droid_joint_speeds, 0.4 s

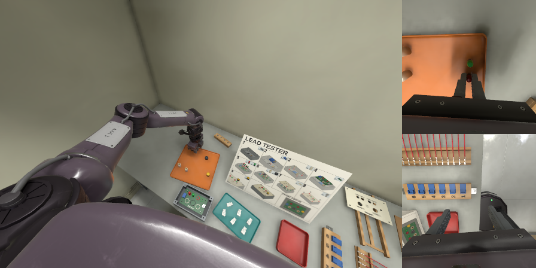R joints 66 131 -107 134 -52 -12 4, 134 -447 162, 0 0 -100, -99 12 0, 80. L joints 71 26 -107 57 -60 -1 27, 551 215 28, 0 0 -100, 99 -11 0, 11. Torso joints 829. Base. Head 20 50. Camera 126 25 755, 60 22 -77, 34 -94 0

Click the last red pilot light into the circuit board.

[0.00, 0.00, 0.00, 0.00, 0.00, 0.00, 0.00, 0.27, 0.12, 0.06, -0.05, 0.16, -0.05, 0.03, 0.09, 0.94, -0.001, 0.000, 0.000, 0.000, 0.00, 0.00]
